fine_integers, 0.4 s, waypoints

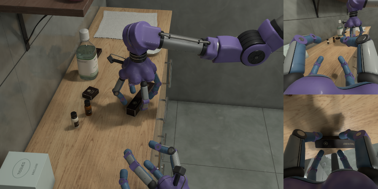R 688 -338 44, 2 -2 -100, -98 -21 -1, 80, tips 0 -51 178, 50 0 178, 0 49 179, -50 0 178. L 733 34 130, 41 -91 5, -75 -31 58, 90, tips 0 55 179, 55 0 179, 0 -54 179, -54 0 179. Camera 815 658 873, -11 -77 -63, -99 15 0
68763,-33784,4353,24396,-19689,456,8047,0,-5062,17809,4994,-11,17820,-23,4945,17864,-5012,-9,17832,73285,3410,12992,15696,-4252,10830,8968,0,5485,17883,5455,12,17878,-32,-5442,17898,-5427,6,17876

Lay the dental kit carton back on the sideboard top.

65304,-33503,9500,25051,-20256,3180,8048,0,-4974,17909,5086,-31,17814,-72,5029,17860,-4988,0,17828,73279,3404,13005,15613,-4253,10825,8973,0,5519,17887,5502,34,17854,-32,-5453,17891,-5521,6,17856
